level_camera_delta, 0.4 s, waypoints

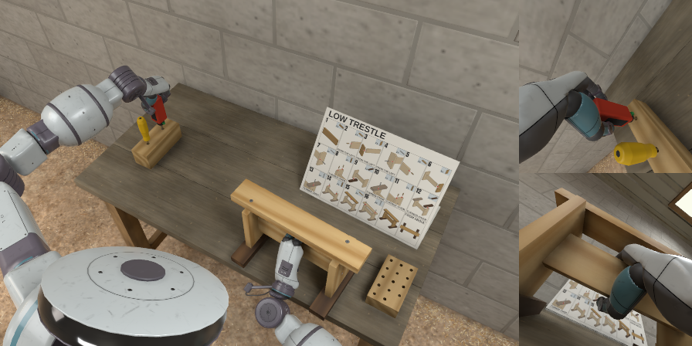R 79 1121 714, 46 20 86, 10 -98 18, 29, tips 21 25 149, 30 82 151, 6 67 151. L -414 1033 1187, -31 91 27, -58 4 -81, 34, tips 21 -29 153, 31 -85 155, 5 -82 155. Base. Camera 1222, -3 77 64, 100 4 0

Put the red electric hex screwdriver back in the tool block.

R501500500500500499531t500488504i500523503m500526503 L500500500500500500504t500503500i500497500m500497500 B500500500
